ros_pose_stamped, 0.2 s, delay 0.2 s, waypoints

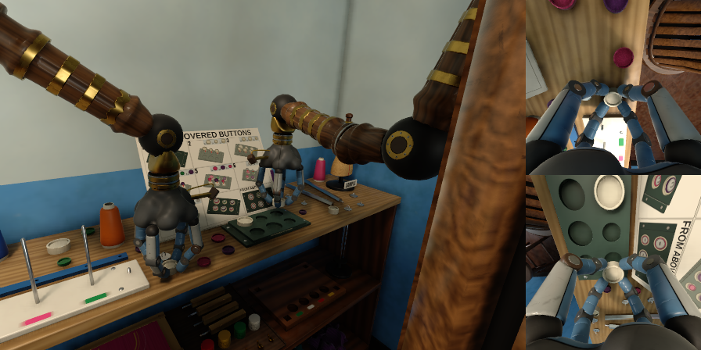R 600 -158 66, 0 -1 -100, 79 -61 1, 38, tips 0 -29 179, 28 0 179, 0 28 179, -29 0 179. L 454 206 22, 0 0 -100, -59 -81 0, 31, tips 0 25 179, 26 1 179, 0 -26 178, -25 1 179. Base. Camera -100 281 392, 84 -45 -29, -46 -89 4
right_pose: {position: {x: 0.5998, y: -0.1576, z: 0.0657}, orientation: {x: 0.897, y: 0.441, z: 0.000, w: 0.004}}
right_gripper: {position: 0.0377}
right_thumb: {thumb_x: 0.0000, thumb_y: -0.0289, thumb_z: 0.1785}
right_index: {index_x: 0.0285, index_y: -0.0001, index_z: 0.1789}
right_middle: {middle_x: 0.0000, middle_y: 0.0284, middle_z: 0.1790}
right_ring: {ring_x: -0.0287, ring_y: -0.0001, ring_z: 0.1790}
left_pose: {position: {x: 0.4539, y: 0.2061, z: 0.0216}, orientation: {x: 0.951, y: -0.309, z: 0.001, w: 0.002}}
left_gripper: {position: 0.0309}
left_thumb: {thumb_x: 0.0000, thumb_y: 0.0246, thumb_z: 0.1788}
left_index: {index_x: 0.0258, index_y: 0.0007, index_z: 0.1785}
left_middle: {middle_x: -0.0001, middle_y: -0.0259, middle_z: 0.1785}
left_ring: {ring_x: -0.0248, ring_y: 0.0006, ring_z: 0.1790}
base: {forward: 0.0000, left: 0.0000, turn_left: 0.000}

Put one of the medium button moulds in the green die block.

right_pose: {position: {x: 0.5998, y: -0.1502, z: 0.0471}, orientation: {x: 0.897, y: 0.443, z: 0.000, w: 0.001}}
right_gripper: {position: 0.0230}
right_thumb: {thumb_x: 0.0000, thumb_y: -0.0266, thumb_z: 0.1775}
right_index: {index_x: 0.0250, index_y: 0.0000, index_z: 0.1774}
right_middle: {middle_x: 0.0001, middle_y: 0.0242, middle_z: 0.1775}
right_ring: {ring_x: -0.0251, ring_y: 0.0000, ring_z: 0.1775}
left_pose: {position: {x: 0.4537, y: 0.2054, z: 0.0217}, orientation: {x: 0.951, y: -0.309, z: 0.001, w: 0.000}}
left_gripper: {position: 0.0163}
left_thumb: {thumb_x: 0.0000, thumb_y: 0.0215, thumb_z: 0.1775}
left_index: {index_x: 0.0224, index_y: 0.0008, index_z: 0.1772}
left_middle: {middle_x: -0.0003, middle_y: -0.0227, middle_z: 0.1772}
left_ring: {ring_x: -0.0217, ring_y: 0.0011, ring_z: 0.1779}
base: {forward: 0.0001, left: -0.0003, turn_left: 0.000}
